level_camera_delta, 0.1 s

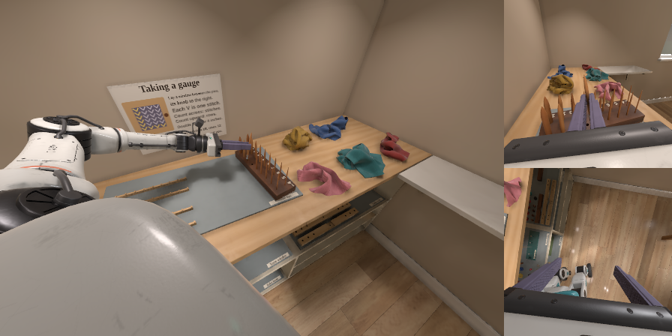R 344 214 -122, 7 99 13, 51 8 -86, 128. L -19 393 589, 94 22 25, 29 -16 -94, 8. Base. Head 42 41. Camera 545, 0 66 75, 100 0 0

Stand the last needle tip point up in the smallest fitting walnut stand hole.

R500500500 L509508502515502489492 B500500500 E499500
